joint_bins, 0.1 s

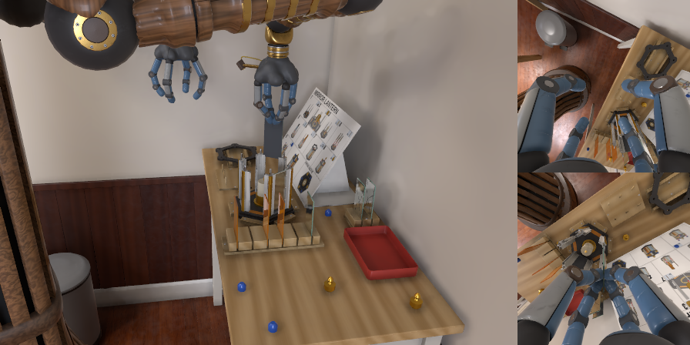R joints 17 99 -105 94 98 -74 87, 665 48 274, 0 1 -100, 98 -21 0, 3, tips 0 -12 178, 12 0 177, 1 11 178, -11 -1 178. L joints 75 82 -88 130 85 -96 -85, 511 346 301, 0 0 -100, 76 65 0, 95, tips 0 58 179, 58 1 178, 0 -57 178, -57 0 179. Torso joints 407. Camera -122 -893 694, 55 71 -44, 80 -60 3

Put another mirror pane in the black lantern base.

128 125 127 128 125 129 128 0 128 128 128 128 128 128 128 128 128 128 128 128 128 128 128 128 128 128 128 124 128 128 128 128 128 128 128 128 128 128 128 128 128
